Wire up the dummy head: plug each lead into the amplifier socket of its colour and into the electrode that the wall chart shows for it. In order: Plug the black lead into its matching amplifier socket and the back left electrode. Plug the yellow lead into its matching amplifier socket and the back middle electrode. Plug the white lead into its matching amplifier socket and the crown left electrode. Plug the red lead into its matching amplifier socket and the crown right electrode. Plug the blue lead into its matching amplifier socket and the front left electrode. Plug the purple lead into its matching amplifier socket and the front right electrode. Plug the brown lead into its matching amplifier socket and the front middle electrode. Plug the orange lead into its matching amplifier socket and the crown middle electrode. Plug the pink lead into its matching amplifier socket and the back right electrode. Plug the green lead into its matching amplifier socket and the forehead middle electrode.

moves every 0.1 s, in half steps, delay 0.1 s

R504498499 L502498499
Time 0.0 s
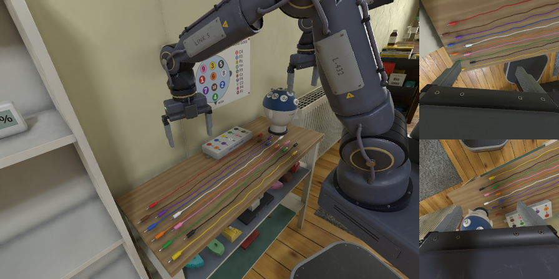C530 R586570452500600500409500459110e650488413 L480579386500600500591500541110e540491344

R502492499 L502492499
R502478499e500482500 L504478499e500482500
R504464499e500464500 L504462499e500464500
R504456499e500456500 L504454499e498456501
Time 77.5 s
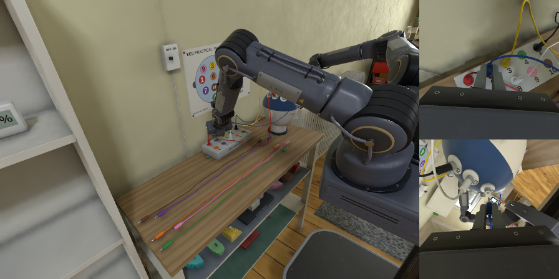C530 R606585507437530428568565467011e689544490 L498626477485574565598501522010e518522389

R498498496 L498498496501500498500
L497500495
L498500496
hold
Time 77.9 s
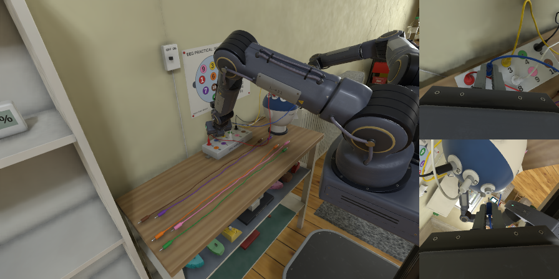C530 R605585507437530428568565467011e689544490 L498626477486574565598500522010e517523388

hold
R500498497
R497500497 L500502497
R491504498 L500506497500498500500
R488508495501500498500 L498512499
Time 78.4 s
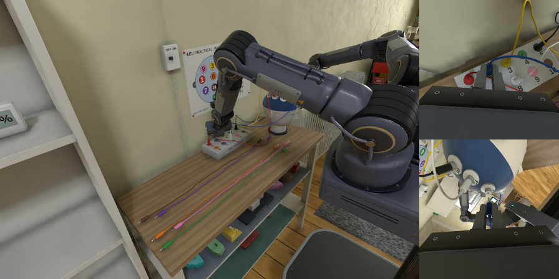C530 R605585507437530428568565467011e689544490 L498626477486574565598500522010e517523388

R488510495 L500514500
R488508495 L500514497
R491504498 L500510497
R494502495
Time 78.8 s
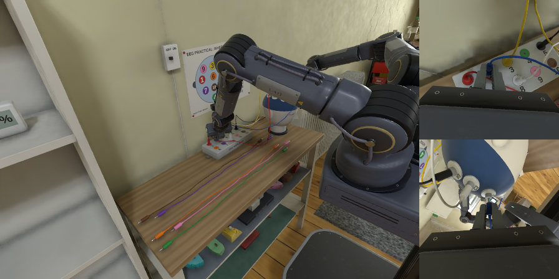C530 R603587507437530428569565468011e688545491 L498629477485574565597500523010e517525390

R495502496
hold
hold
R493502496 L500508497
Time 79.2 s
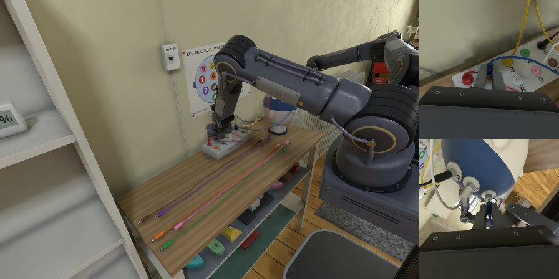C530 R603587507437530428569565468011e687545491 L498630477485574566597500523010e516526389

R493504496 L501512496
R490506496 L501516496
R486510495 L501518496
R483512496 L501520496
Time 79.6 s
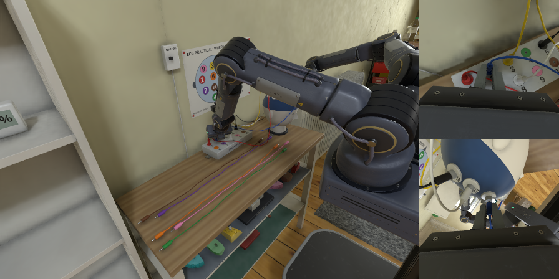C530 R602588507438530428569565468011e687546492 L498631477485574566597500523010e516527390

R483512496 L501522496
hold
hold
R495502496 L501506496
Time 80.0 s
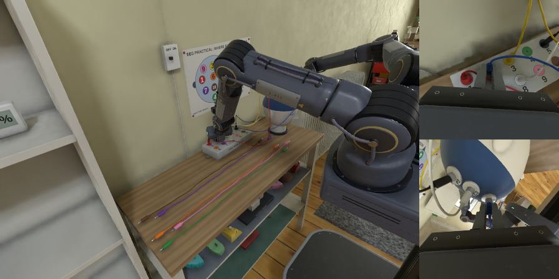C530 R601589506438529427569565468011e685547492 L498632477484573566597500523010e515528390

R498498496 L501498498
R500496497
R498496496
R498496496
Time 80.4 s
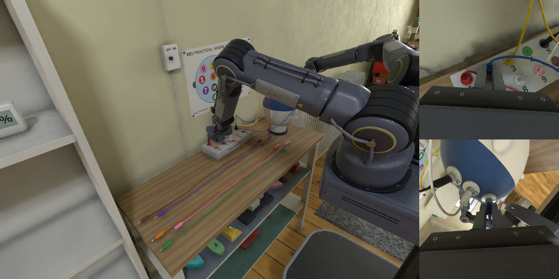C530 R601589506438530428569565468011e686546492 L498632477485574565597500523010e516528390

hold
R498496496502500501510 L500498497499500502510
R498496496502500501507 L500498497500500500508
L500498497500500500500
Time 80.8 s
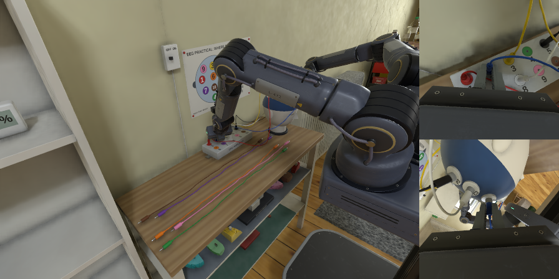C530 R601589506438531428569565468011e686546492 L498632477485574565597500523010e516527390

hold
hold
L500498497
R501498498 L501496496
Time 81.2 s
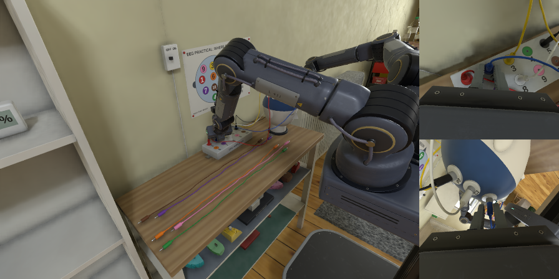C530 R601589506437531428569565468018e687546492 L498632477485574565597500523018e516527390

R509494505 L502490491
R518486510 L503480487
R527474518501502498500 L504466477
R533462523504504495500 L508454467497502500500
